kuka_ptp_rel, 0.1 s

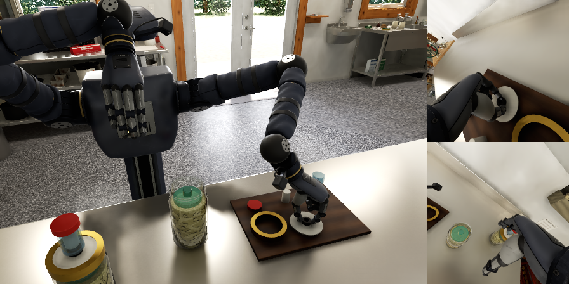R joints 131 17 -84 98 95 -97 82, 440 16 336, 0 0 -100, 100 0 0, 96, tips 15 -12 123, 21 106 124, 4 106 125, -13 107 122, -28 104 102. L joints -53 125 38 107 67 -76 112, 536 411 34, 0 1 -100, -50 -87 0, 10, tips 15 -27 124, 16 -60 125, 7 -43 71, -10 -40 63, -21 -39 57. Torso joints 646. Camera 997 28 568, -85 23 -48, 27 96 -2

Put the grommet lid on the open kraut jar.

L: PTP_REL {A1 0.10, A2 -0.02, A3 0.01, A4 -0.05, A5 0.08, A6 -0.03, A7 -0.14}
L: GRIP(0.0)
